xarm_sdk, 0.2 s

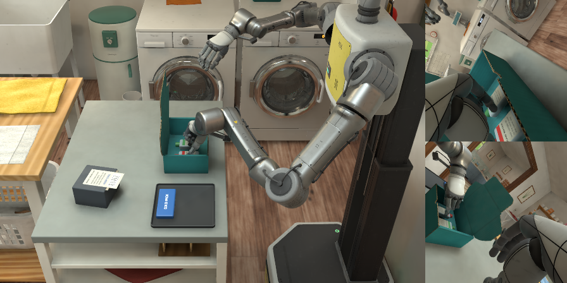R 536 -314 207, 42 10 -90, 59 72 36, 32, tips 15 27 134, 25 75 135, 7 75 135, -11 75 131. L 611 20 47, 40 -1 -92, 1 100 0, 38, tips 13 -14 134, 16 -88 136, 7 -47 80, -11 -44 71. Base. Camera 565 1401 1084, -2 -81 -59, -100 2 0
right.set_servo_cartesian([536.3, -314.1, 207.5, 158.4, 14.1, 135.1])
right.set_gripper_position(262)
right.move_thumb(14.7, 26.7, 133.8)
right.move_index(24.7, 74.7, 135.3)
right.move_middle(6.5, 74.8, 135.1)
right.move_ring(-11.2, 75.0, 131.3)
left.set_servo_cartesian([611.4, 19.8, 46.8, -179.7, 23.8, 179.5])
left.set_gripper_position(308)
left.move_thumb(12.5, -13.6, 134.1)
left.move_index(16.3, -87.6, 135.7)
left.move_middle(6.9, -47.1, 79.9)
left.move_ring(-10.6, -43.7, 71.2)
base.move(0.0, 0.0, 0.0)

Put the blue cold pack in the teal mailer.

right.set_servo_cartesian([535.9, -314.2, 207.6, 158.4, 14.1, 135.1])
right.set_gripper_position(264)
right.move_thumb(14.8, 26.4, 133.8)
right.move_index(24.7, 74.9, 135.4)
right.move_middle(6.3, 75.3, 135.2)
right.move_ring(-11.2, 75.7, 131.3)
left.set_servo_cartesian([606.6, 28.3, 84.9, -178.5, 22.1, 182.8])
left.set_gripper_position(388)
left.move_thumb(11.5, -6.0, 134.0)
left.move_index(16.3, -96.3, 135.7)
left.move_middle(6.9, -47.2, 80.0)
left.move_ring(-10.6, -43.7, 70.4)
base.move(0.0, -0.1, 0.0)
